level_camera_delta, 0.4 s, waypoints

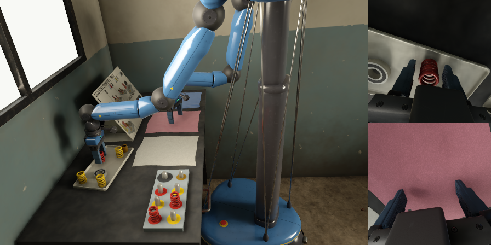R -114 715 1392, 0 100 0, 45 0 90, 94. L -447 718 1066, 0 100 0, 8 0 100, 52. Base. Camera 1545, -5 48 88, 100 9 0

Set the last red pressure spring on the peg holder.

R500500500 L500499500500500500494 B500500500
